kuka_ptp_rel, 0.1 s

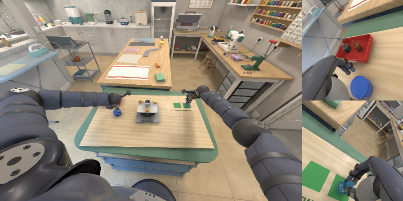R joints 73 1 -87 30 -114 41 -158, 753 -38 61, 0 0 -100, 97 26 0, 9, tips 15 35 124, 23 59 125, 7 59 125, -10 40 65, -21 39 59. L joints 71 72 -100 111 38 -80 116, 463 445 65, 0 0 -100, -45 -90 0, 67, tips 15 -6 125, 24 -87 126, 6 -87 125, -10 -40 66, -21 -39 60. Torso joints 790. Base. Head 22 46. Camera 125 31 643, 65 26 -72, 38 -93 0

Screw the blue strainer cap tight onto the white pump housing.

R: PTP_REL {A1 0.17, A2 0.12, A3 -0.02, A4 0.29, A5 -0.02, A6 0.20, A7 0.16}
R: GRIP(0.0)
R: SET_ring({ring_x 0.0, ring_y 0.0, ring_z -1.0})
